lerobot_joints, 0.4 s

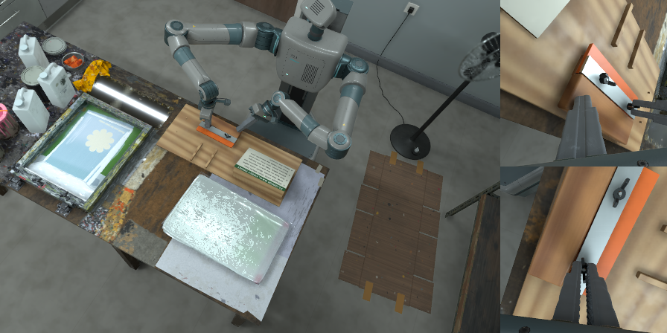R joints 106 56 -103 115 -82 87 -43, 535 -313 54, -1 0 -100, 98 19 -1, 8. L joints 89 10 -96 129 -139 73 -12, 488 -167 46, 47 -54 -70, 46 -53 72, 0. Torso joints 547. Base. Camera 1447 122 1579, -46 -9 -88, -39 91 11
{"right_j1.pos": 106.2, "right_j2.pos": 56.1, "right_j3.pos": -103.2, "right_j4.pos": 114.8, "right_j5.pos": -81.6, "right_j6.pos": 86.9, "right_j7.pos": -43.2, "right_grip.pos": 6, "left_j1.pos": 89.3, "left_j2.pos": 10.1, "left_j3.pos": -95.7, "left_j4.pos": 128.7, "left_j5.pos": -138.9, "left_j6.pos": 72.8, "left_j7.pos": -11.6, "left_grip.pos": 0, "t1.pos": 547.0, "forward.pos": 0.0, "left.pos": 0.0, "turn_left.pos": 0.0}

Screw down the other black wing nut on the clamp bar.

{"right_j1.pos": 106.2, "right_j2.pos": 56.1, "right_j3.pos": -103.2, "right_j4.pos": 114.6, "right_j5.pos": -81.6, "right_j6.pos": 86.9, "right_j7.pos": -42.6, "right_grip.pos": 31, "left_j1.pos": 88.7, "left_j2.pos": 9.6, "left_j3.pos": -96.5, "left_j4.pos": 127.5, "left_j5.pos": -138.1, "left_j6.pos": 72.5, "left_j7.pos": -12.0, "left_grip.pos": 0, "t1.pos": 546.0, "forward.pos": 0.1, "left.pos": 0.0, "turn_left.pos": 0.0}
